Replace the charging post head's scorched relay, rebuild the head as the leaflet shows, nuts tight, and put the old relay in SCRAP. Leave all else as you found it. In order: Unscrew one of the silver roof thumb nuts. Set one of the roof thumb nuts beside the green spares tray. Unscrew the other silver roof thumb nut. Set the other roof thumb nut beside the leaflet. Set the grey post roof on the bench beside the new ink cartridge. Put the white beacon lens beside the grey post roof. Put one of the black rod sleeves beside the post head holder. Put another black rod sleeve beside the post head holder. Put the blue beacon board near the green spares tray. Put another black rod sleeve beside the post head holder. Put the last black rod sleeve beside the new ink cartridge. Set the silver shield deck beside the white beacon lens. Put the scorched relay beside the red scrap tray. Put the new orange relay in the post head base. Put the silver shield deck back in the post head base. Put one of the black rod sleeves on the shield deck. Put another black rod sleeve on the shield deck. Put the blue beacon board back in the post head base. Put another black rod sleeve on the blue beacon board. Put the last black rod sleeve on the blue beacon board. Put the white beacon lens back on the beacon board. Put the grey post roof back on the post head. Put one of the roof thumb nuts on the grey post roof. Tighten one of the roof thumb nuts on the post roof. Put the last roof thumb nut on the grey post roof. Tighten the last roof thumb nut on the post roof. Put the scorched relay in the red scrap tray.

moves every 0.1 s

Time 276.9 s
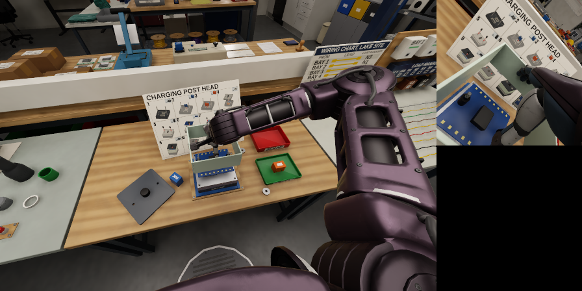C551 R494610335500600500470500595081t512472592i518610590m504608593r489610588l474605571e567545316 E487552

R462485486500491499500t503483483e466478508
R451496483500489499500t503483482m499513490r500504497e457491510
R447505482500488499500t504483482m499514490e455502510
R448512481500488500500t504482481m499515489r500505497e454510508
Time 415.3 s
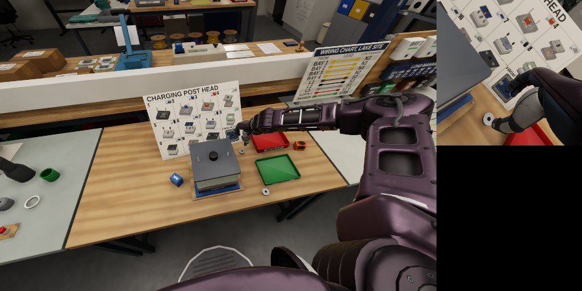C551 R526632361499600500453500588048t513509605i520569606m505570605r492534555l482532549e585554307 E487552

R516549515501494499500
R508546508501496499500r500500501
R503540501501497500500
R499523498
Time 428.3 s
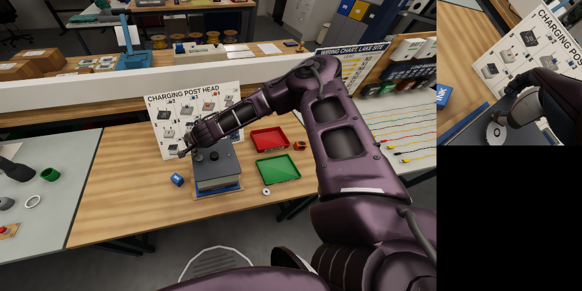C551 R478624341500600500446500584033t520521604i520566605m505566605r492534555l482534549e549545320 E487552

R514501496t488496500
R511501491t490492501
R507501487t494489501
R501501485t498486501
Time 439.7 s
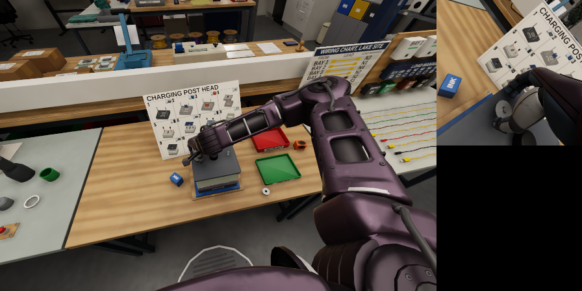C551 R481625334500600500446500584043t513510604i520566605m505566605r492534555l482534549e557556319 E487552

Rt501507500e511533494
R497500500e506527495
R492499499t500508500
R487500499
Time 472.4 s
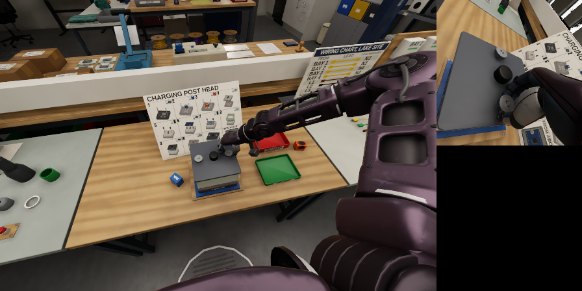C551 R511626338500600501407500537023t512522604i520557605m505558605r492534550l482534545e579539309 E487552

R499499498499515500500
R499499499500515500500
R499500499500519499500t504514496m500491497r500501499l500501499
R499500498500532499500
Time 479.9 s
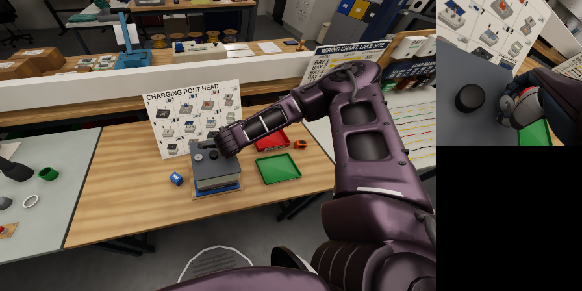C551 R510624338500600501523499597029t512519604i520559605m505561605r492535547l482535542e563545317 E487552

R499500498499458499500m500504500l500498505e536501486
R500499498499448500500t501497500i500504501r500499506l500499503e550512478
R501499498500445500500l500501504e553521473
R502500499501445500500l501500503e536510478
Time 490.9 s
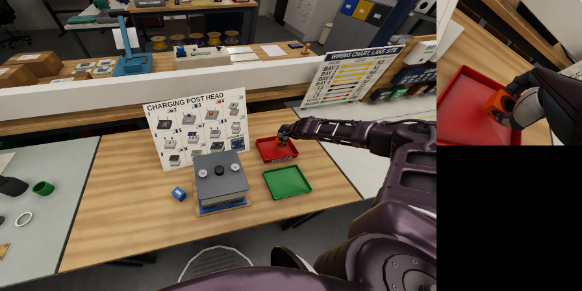C551 R573642368500600500504500600026t512519604i520557605m505558605r491535547l482535543e598561294 E487552

hold
Rr500501499
hold
hold
R500513499499500500500
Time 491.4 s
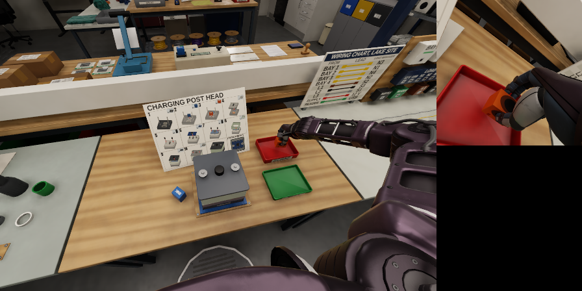C551 R574642369500600500504500600026t512519604i520557605m505558605r491536547l482535543e597561294 E487552

R500526500
R500526500499500501500
R499517499
R499509498
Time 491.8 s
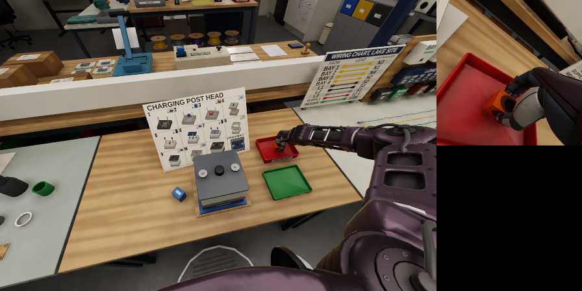C551 R574652368499600499504501600026t512519604i520557605m505558605r491536547l482535543e594566297 E487552

hold
hold
hold
R500500499t502523493i498489497m500489496
R500501499t501508499i499496499m500496499
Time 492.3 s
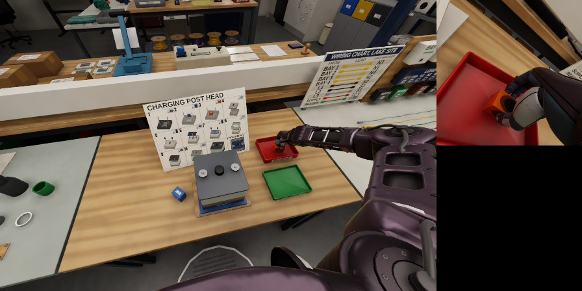C551 R574653369499600499504501600027t512519604i520558605m505558605r491536547l482535543e594566297 E487552

Rt500499500i500501500m500501500
Rt500497500i501503500m500503500
R500499499t500496500i500505500m500505500
R499497500t500485500i500517500m500517500r500500503l500500502
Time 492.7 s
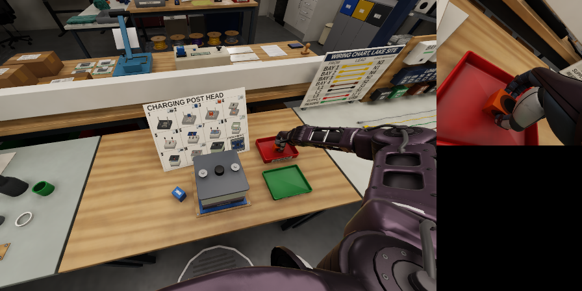C551 R574653369499600499504501600034t512515604i520562605m505562605r491536547l482535543e594567297 E487552

R499489500t500475499i500526499m500527499r500499503l500499503
R499480499t500476499i500525499m500526500r500498506l501498505
R499467499m500516499r500500504l500499503
R499456499r500500503l500500503
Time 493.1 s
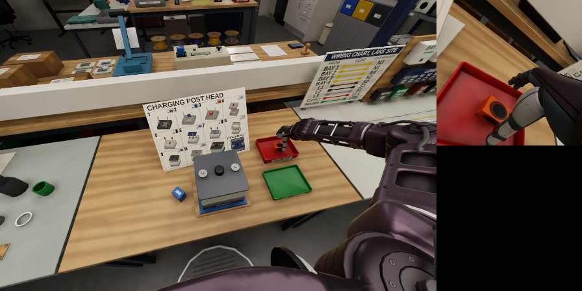C551 R574642369499600499504501600081t512489603i520589604m505589605r491534552l482533547e597562295 E487552

R499450497r500500502l500500501e513477488
R500450493r500500502l500500501
R502453484l500500501
R504458474r500500502
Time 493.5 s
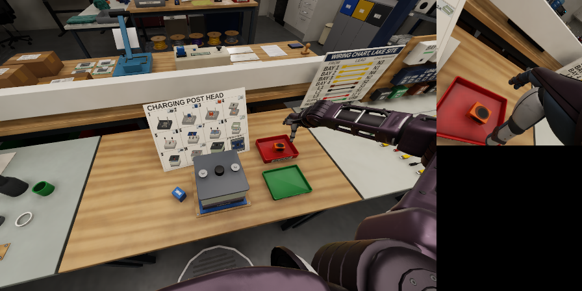C551 R575622364499600499504501600081t512489603i520589604m505590605r491534554l481533549e604554287 E487552

R506466464
R507474460l501500501
R504486473
R501495490
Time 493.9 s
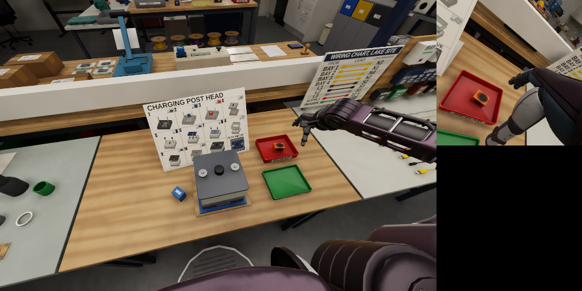C551 R577612352499600500504500600081t512489603i520589604m505590605r492534556l482533550e611554273 E487552

Rl500499500
hold
hold
hold
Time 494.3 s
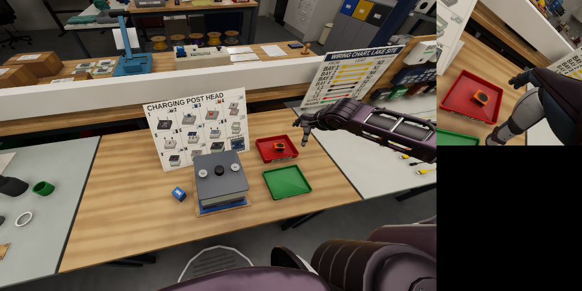C551 R577613352499600499504501600081t512489603i520589604m505590605r492534556l482533550e611554272 E487552

hold
hold
hold
hold
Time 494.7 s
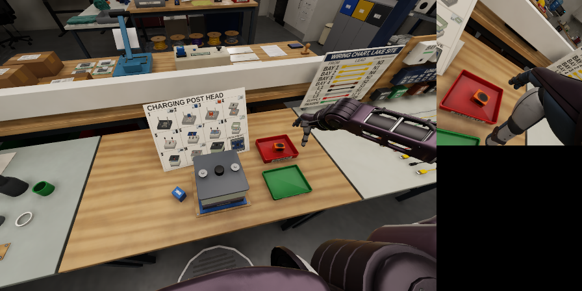C551 R578613352499600499504501600081t512489603i520589604m505590605r492534556l482533550e611554272 E487552

hold
hold
hold
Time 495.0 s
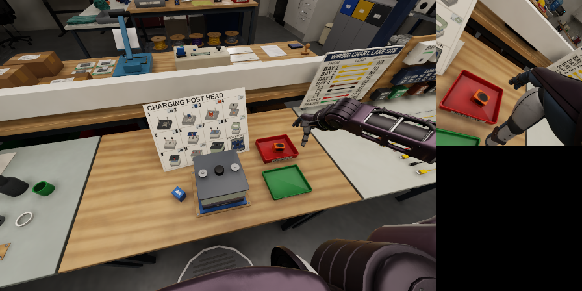C551 R577613352499600499504501600081t512489603i520589604m505590605r492534556l482533550e611554272 E487552

hold
hold
hold
hold
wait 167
done
